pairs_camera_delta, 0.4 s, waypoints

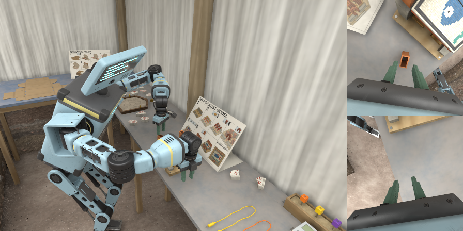R 65 292 1100, -4 88 48, 87 -21 45, 33. L -80 99 1473, -4 88 48, -55 38 -74, 38. Base. Camera 1738, 4 -88 -48

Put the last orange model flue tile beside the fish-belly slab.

R: position x=+0 y=+0 z=+0 | L: position x=+0 y=+38 z=+20 rotation rx=+0.1 ry=-0.1 rz=-0.6 grip=-22 | base forward=+0 left=+0 turn_left=+0.0
